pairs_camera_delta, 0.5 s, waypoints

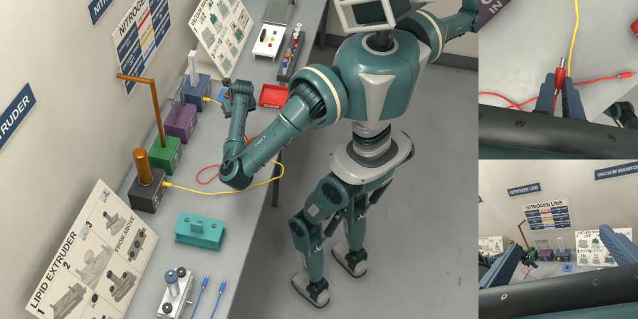R 516 -695 1662, -100 2 9, 4 -78 62, 110. L -11 -147 1903, -10 37 92, 93 -29 22, 12. Base. Camera 1497, -1 -64 -77

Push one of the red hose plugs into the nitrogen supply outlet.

R: position x=+0 y=+0 z=+0 | L: position x=-89 y=+85 z=-58 rotation rx=-0.3 ry=-21.5 rz=-26.4 grip=-12 | base forward=+0 left=+0 turn_left=+0.0
